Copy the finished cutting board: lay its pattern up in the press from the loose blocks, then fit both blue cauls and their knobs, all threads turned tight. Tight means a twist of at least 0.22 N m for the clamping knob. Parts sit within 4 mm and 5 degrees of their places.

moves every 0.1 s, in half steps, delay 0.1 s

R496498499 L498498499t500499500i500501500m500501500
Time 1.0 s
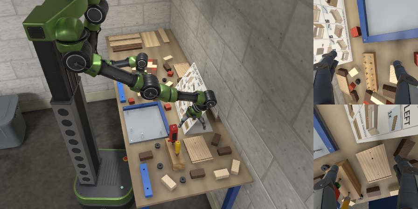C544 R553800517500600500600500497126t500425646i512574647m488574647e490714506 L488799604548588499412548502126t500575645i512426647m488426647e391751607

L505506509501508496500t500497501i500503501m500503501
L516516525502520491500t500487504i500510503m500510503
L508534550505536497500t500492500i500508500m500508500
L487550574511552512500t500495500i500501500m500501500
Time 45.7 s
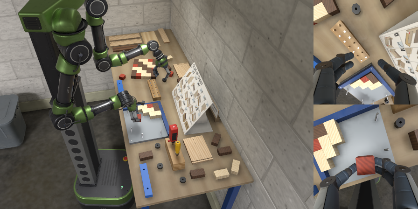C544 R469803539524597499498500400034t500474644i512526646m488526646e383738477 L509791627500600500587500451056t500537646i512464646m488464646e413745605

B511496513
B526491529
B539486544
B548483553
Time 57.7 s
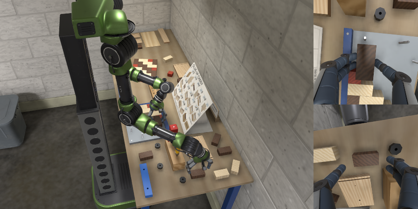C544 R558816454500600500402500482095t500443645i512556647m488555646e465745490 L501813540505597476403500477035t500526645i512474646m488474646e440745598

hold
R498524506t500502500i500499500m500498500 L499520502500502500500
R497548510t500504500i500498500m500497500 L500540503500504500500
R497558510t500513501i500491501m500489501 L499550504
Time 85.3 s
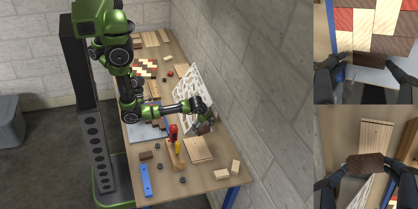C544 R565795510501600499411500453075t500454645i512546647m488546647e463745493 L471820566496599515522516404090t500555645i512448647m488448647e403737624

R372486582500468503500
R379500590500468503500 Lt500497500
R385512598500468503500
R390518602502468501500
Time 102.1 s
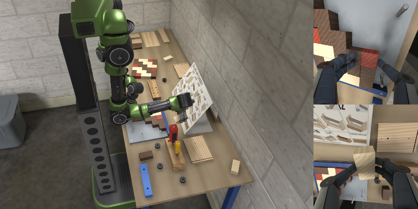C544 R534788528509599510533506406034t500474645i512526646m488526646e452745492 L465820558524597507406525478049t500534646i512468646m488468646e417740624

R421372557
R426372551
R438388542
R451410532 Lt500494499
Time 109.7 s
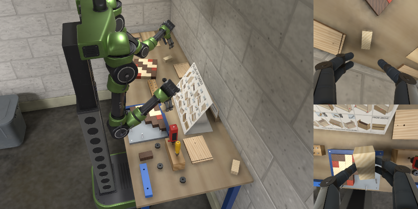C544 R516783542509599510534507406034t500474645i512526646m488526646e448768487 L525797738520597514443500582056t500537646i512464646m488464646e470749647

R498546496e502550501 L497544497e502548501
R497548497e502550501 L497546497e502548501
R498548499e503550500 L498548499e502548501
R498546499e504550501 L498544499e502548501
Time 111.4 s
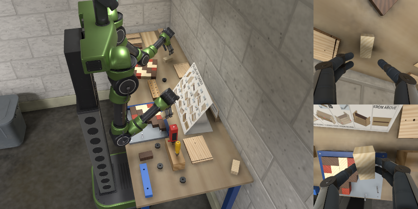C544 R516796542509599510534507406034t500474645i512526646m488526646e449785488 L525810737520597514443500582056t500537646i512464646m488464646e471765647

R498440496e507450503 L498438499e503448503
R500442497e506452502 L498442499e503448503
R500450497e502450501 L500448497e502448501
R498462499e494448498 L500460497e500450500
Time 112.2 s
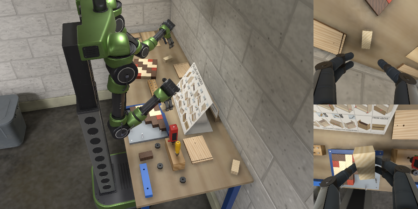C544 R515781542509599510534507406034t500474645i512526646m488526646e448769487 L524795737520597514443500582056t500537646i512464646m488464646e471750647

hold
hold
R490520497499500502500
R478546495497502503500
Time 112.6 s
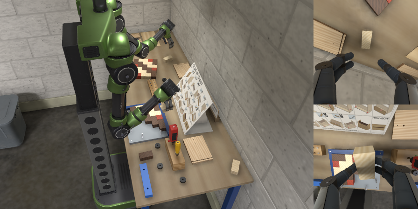C544 R516781542509599510534507406034t500474645i512526646m488526646e448769487 L525795738520597514443500582056t500537646i512464646m488464646e471750647

R460578496495502506500
R447596496494504511500
R428606496493506515500
R414602495491506518500
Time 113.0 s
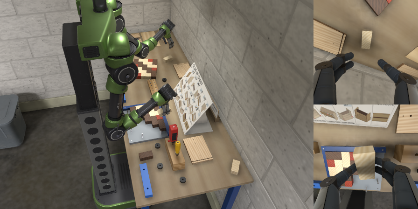C544 R510793542505600507532505405034t500474645i512526646m488526646e441768483 L524795738520597514443500582056t500537646i512464646m488464646e471750647

R393574496488508521500
R377544496487508526500
R372518497487510528500
R377510496489508527500
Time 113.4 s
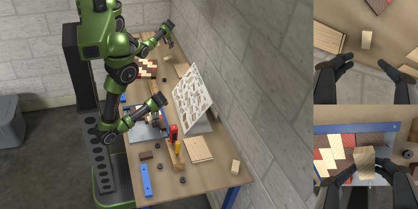C544 R492808542492600500527502404034t500474645i512526646m488526646e433764472 L524795738520597514443500582056t500537646i512464646m488464646e471750647

R406516496491506521500
R438526497496504515500
R470522496498502509500
R487512497
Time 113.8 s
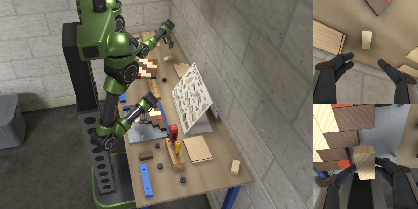C544 R474811541479598494523499403034t500474645i512526646m488526646e434761462 L524795738520597514443500582056t500537646i512464646m488464646e471750647

hold
hold
hold
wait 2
R498498496
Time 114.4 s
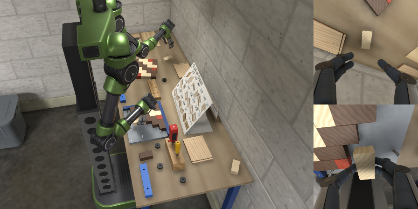C544 R472813541477597494523500403034t500474645i512526646m488526646e433760461 L524795738520597514443500582056t500537646i512464646m488464646e471750647

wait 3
R497520500499502502500
R497542503497502500500
R499552502
R502546501
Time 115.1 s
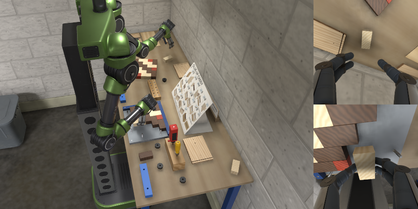C544 R472816541476597493522499402034t500474645i512526646m488526646e434761461 L524795738520597514443500582056t500537646i512464646m488464646e471750647

R501532498
R500520497t500508498i500493498m500493498
Rt500503499i500498499m500498499
Rt500499500i500501500m500501500
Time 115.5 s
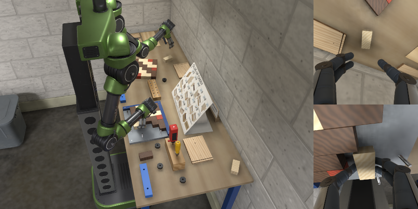C544 R472823542477597493522498402034t500474645i512526646m488526646e435761462 L524795738520597514443500582056t500537646i512464646m488464646e471750647

Rt500498500i500502500m500502500
Rt500497500i500503500m500503500
Rt500497500i500503500m500503500
hold
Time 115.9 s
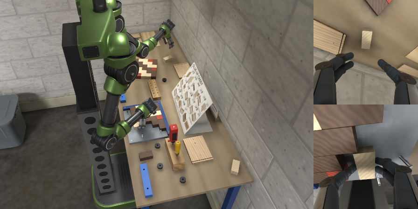C544 R472823542477597493522498402040t500471645i512529647m488529646e434761462 L524795738520597514443500582056t500537646i512464646m488464646e471750647

Rt500498500i500502500
R500498497504500501500t500497500i500503500m500502500
R499492494525500507500m500502500
R500484490551500513500
R498482499557500512500t500499501
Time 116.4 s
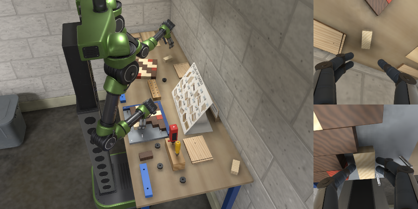C544 R472823542475597497522503403046t500468645i512532647m488531646e432760462 L524795738520597514443500582056t500537646i512464646m488464646e471750647

R498486519539500506500
R497494536516500503500
R500500538
R499500533
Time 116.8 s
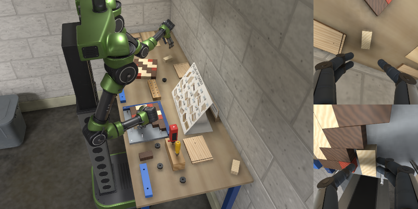C544 R472820545470593522521529407048t500467646i512533647m488532646e423758467 L524794738521597514443500582056t500537646i512464646m488464646e471750647

R497500523
R495498516
R494498508
hold
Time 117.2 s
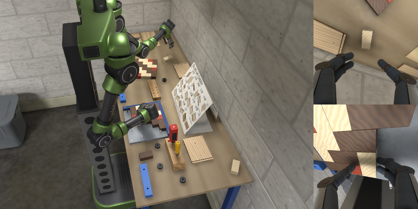C544 R472820550470593522521529407049t500467646i512533647m488532646e428760465 L525795738520597514443500582056t500537646i512464646m488464646e471750647

R497500500i500498500
Ri500497500
hold
Ri500496500
hold
Ri500495500m500498500
hold
R499498492i500495499
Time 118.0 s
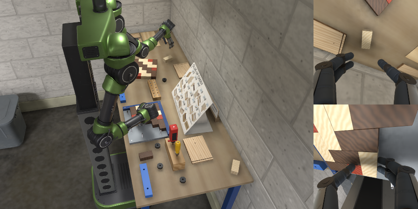C544 R472820550470593522521529407050t500467646i512534647m488533647e429760465 L524795738520597514443500582056t500537646i512464646m488464646e471750647

R503494474
R506480467501496498500i500495499
R509456476497488495500i500499500
R522442495491470485500i500502501m500501500
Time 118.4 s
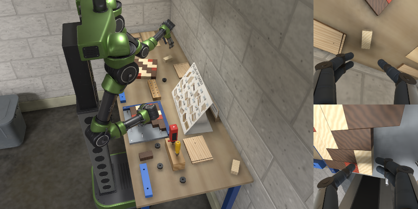C544 R473818547470593522522529407047t500467646i512530646m488532647e425759466 L524795738520597514443500582056t500537646i512464646m488464646e471750647

R541446510484442472500
R562458519480422458500i500502500
R575468525480410448500
R580474528488410439500
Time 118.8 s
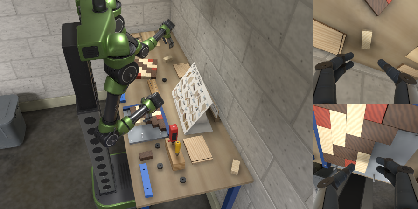C544 R481809548484599504558513420048t500467646i512532647m488533647e436764470 L524795738520597514443500582056t500537646i512464646m488464646e471750647

R584478529497412433500
R587478526507414431500
R590476516512414430500
R590470500514414432500
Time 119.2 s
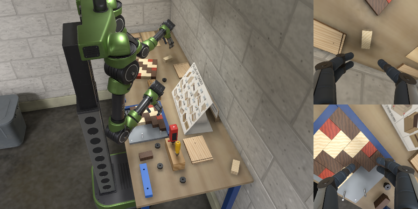C544 R498805553524597505590479462048t500467646i512532646m488533647e448768477 L524795738520597514443500582056t500537646i512464646m488464646e471750647

R587464485510414436500
R583456474503416438500
R580446464499418440500
R578436457492420443500
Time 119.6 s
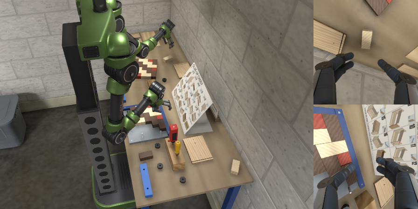C544 R514798552550581531583445508048t500467646i512532646m488533647e444767476 L524795738520597514443500582056t500537646i512464646m488464646e471750647

R579428453484424443500
R581424450477426446500t500496500i500504500m500503500
R587424447467428448500
R596432438458430453500
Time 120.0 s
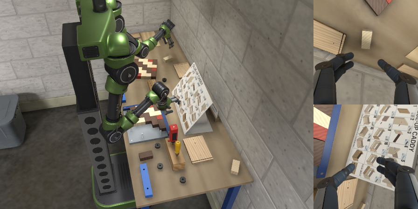C544 R529785544555567550547425547051t500465646i512534646m488534647e440767478 L524795738520597514443500582056t500537646i512464646m488464646e471750647

R602444428446432459500
R604462412435440469500
R602484395427450482500
R601500384425464494500
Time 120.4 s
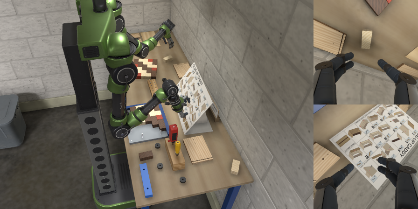C544 R547776531549572549504442581055t500463646i512536646m488535647e449769488 L524795738520597514443500582056t500537646i512464646m488464646e471750647

R602508382432474499500
R607512386442478502500
R612516390452476505500
R613522391460470509500
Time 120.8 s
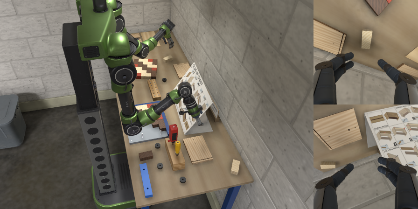C544 R565778510542587526487478597055t500463646i512536646m488535647e465770494 L524795738520597514443500582056t500537646i512464646m488464646e471750647

R615530392467462512500
R612544393473450514500
R608560397476438517500
R602574402478428518500
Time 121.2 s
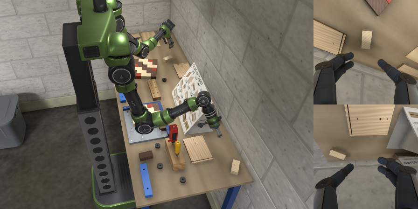C544 R585785492528595517462494593055t500463646i512536646m488535647e482768495 L524795738520597514443500582056t500537646i512464646m488464646e470750647

R597586408477424520500
R591594412476422517500
R586600418476424514500
R577594426478430511500
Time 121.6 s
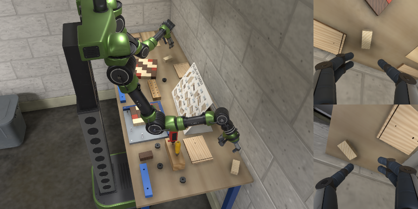C544 R602801475507599511424498565055t500463646i512536646m488535647e498762490 L524795738520597514443500582056t500537646i512464646m488464646e470750647

R565582439481440508500
R544560455485458503500
R522532476491476498500
R508512491
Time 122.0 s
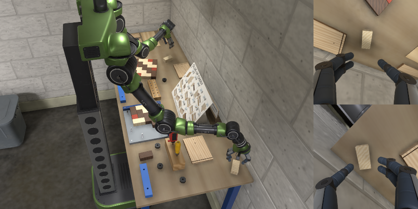C544 R613814465499600500407499536055t500463646i512536646m488535647e510755485 L525795737520597514443500582056t500537646i512464646m488464646e470750647

hold
hold
hold
hold
hold
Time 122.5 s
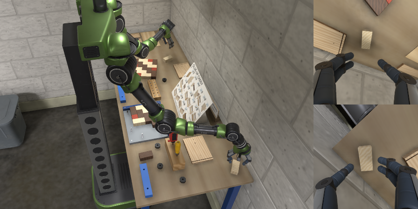C544 R613815464500600500406500534055t500463646i512536646m488535647e511755485 L524795738520597514443500582056t500537646i512464646m488464646e470750647

R499526502502500501500t500504500i500497500m500497500
R500552503t500504499
R500564503t500513497i500490499m500490499
R500552500t500505500i500494500m500495500
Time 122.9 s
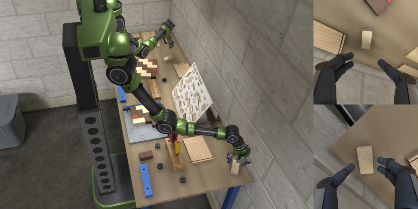C544 R613821465499600500406499534050t500466645i512534646m488533647e512754485 L524794738520597514443500582056t500537646i512464646m488464646e470750647

R497534500t500504500m500495500
R496520499t500502501i500496500m500496500
Rt500501500i500499500m500499500
R498500499t500510497i500492498m500492498
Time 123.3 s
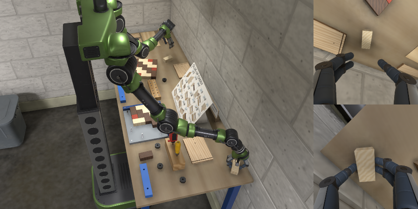C544 R613827465499600500406499534038t500472645i512527646m488527646e513754484 L525795737520597514443500582056t500537646i512464646m488464646e470750647

R498496499t500520493i500485496m500485496
R498492499t500524490i500482494m500481494
R498466499t500521492i500483495m500482495
R494438495500502500500t500520493i500482495
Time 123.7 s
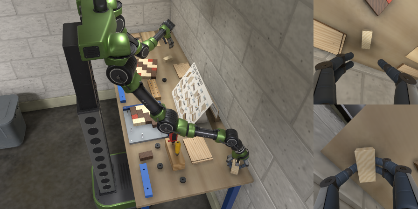C544 R613827465500600500406499534033t500476644i512526646m488526646e513754484 L525795737520597514443500582056t500537646i512464646m488464646e470750647

R469412475500512500500t500519494
R437406454500524500500t500518494i500483495
R396428447500538500500m500483495
R369452459500550500500i500484496
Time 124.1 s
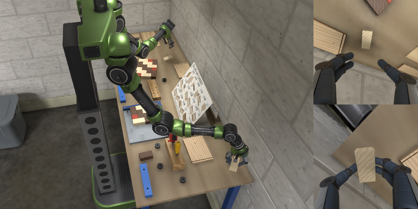C544 R607812460500600500410500543033t500475644i512526646m488526646e507757484 L525795738520597514443500582056t500537646i512464646m488464646e470750647

R355464489502554501500t500517495i500485496m500484496
R363458521500552503500
R390456538500540503500m500485496
R422460540499530502500
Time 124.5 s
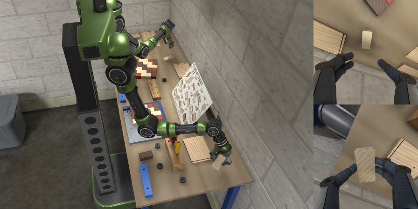C544 R583804459501600501427500568034t500475644i512526646m488526646e488766487 L524794737520597514443500582056t500537646i512464646m488464646e470750647

R456474526t500516495i500486496m500486496
R482488513500508503500t500515496i500487497
hold
R500500497m500487496
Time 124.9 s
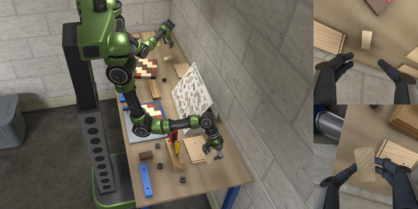C544 R575800464500600500434500575034t500475644i512526646m488526646e481768490 L524795738520597514443500582056t500537646i512464646m488464646e470750647

Rt500515496i500488497
Rt500514496
Rm500488497
Rt500513496i500489497m500489497
hold
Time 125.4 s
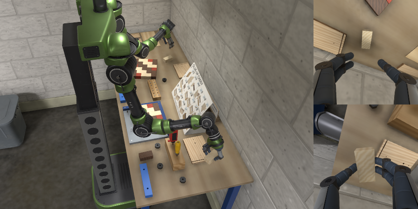C544 R575800464500600500435499576034t500475645i512526646m488526646e482768490 L524795738520597514443500582056t500537646i512464646m488464646e470750647

Rt500512497
R498490499e502490501 L500490497e502490501
R498476499e502476501 L498474499e502474501
R498458499e502460501 L498456499e502458501
R497444497e503452500 L497442497e502450501
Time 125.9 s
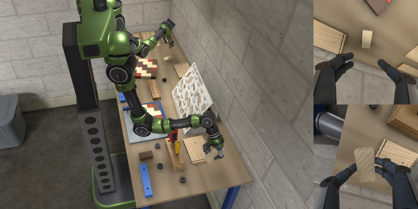C544 R575797464500600500435499576034t500474645i512526646m488526646e482766490 L525792738520597514443500582056t500537646i512464646m488464646e471748647

R497438497e506448499 L497438497e503448503
R497442497e506450499 L497440497e503448503
R498448499e503450500 L498446499e503448503
R498450499e503450500 L498448499e502448501
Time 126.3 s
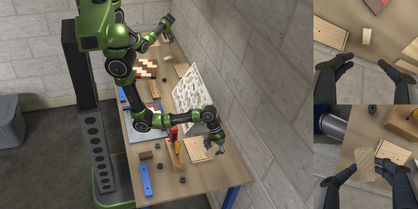C544 R575787464500600500435500576034t500474645i512526646m488526646e482757490 L524782737520597514443500582056t500537646i512464646m488464646e471739647

R498450499e503450500 L498448499e502448501
R498450499e503450500 L498448499e502448501
R498454499e502450501 L497454497e503450500
R498466499e499452502 L497464497e501452498
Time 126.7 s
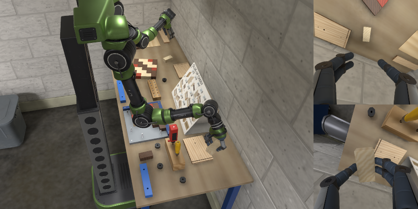C544 R575778464500600500435499576034t500474645i512526646m488526646e482749490 L525773738520597514443500582056t500537646i512464646m488464646e471731647

R497482497
hold
hold
hold
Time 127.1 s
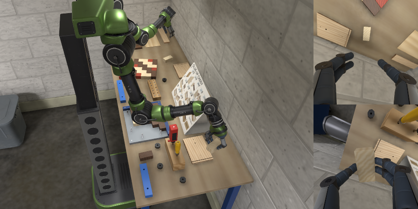C544 R575775464500600500434499576034t500474645i512526646m488526646e481743490 L524770737520597514443500582056t500537646i512464646m488464646e470725647

hold
hold
hold
B500505500
R498498499 B499513500
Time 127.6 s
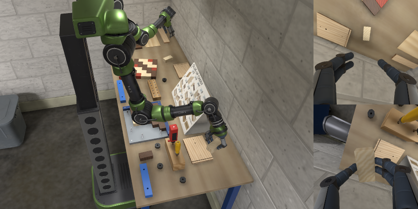C544 R575775464500600500435499576034t500474645i512526646m488526646e481743490 L524769738520597514443500582056t500537646i512464646m488464646e470725647

B497521500
B496529500
B495537499
L495502506 B495545499
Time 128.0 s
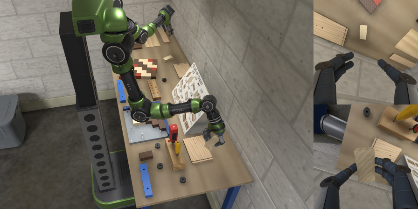C544 R573776471499600501435499576034t500474645i512526646m488526646e479743497 L522769744520597514443500582056t500537646i512464646m488464646e467725655

B494550499
B493555500
B492558500
B492561499
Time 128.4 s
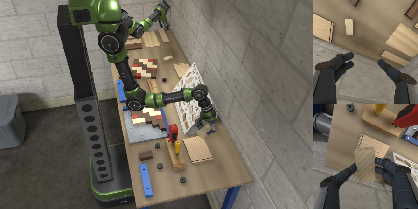C544 R565775491500600501435499576034t500474645i512526646m488526646e471743517 L515769765520597514444500583056t500537646i512464646m488464646e460725674

B492563499
B492565499
B492564500
B492562499
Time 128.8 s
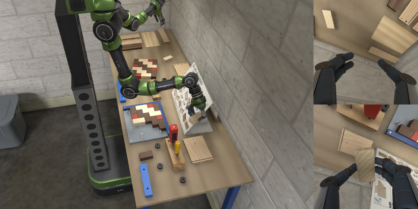C544 R555775516500600501435499576034t500474645i512526646m488526646e461743542 L506769790520597514444500583056t500537646i512464646m488464646e451725700

B493559499
B493555499
B494549500
B494543500
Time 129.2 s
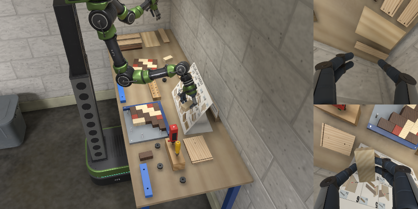C544 R546775541500600500435500576034t500474645i512526646m488526646e453743567 L497770815521597513444500583056t500537646i512464646m488464646e443725724

B495537500
B496530500
B498522500
B499513500
